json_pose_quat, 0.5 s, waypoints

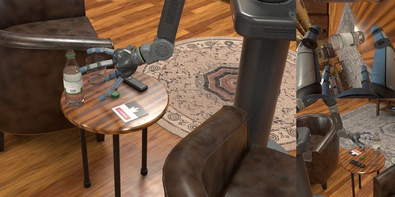R 599 233 632, 88 -1 -47, -33 71 -62, 150, tips 0 -86 147, 86 0 147, 0 86 147, -86 0 147. Camera 354 1509 1433, 4 -82 -57, -100 -7 2
{"arm": {"position": [0.599, 0.233, 0.632], "rotation": [0.474, -0.325, 0.794, -0.198], "gripper": 0.150, "thumb": [0.000, -0.086, 0.147], "index": [0.086, 0.000, 0.147], "middle": [0.000, 0.086, 0.147], "ring": [-0.086, 0.000, 0.147]}}

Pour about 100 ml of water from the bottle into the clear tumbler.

{"arm": {"position": [0.622, 0.233, 0.617], "rotation": [0.522, -0.310, 0.764, -0.219], "gripper": 0.139, "thumb": [0.000, -0.079, 0.147], "index": [0.077, 0.000, 0.147], "middle": [0.000, 0.077, 0.147], "ring": [-0.077, 0.000, 0.147]}}
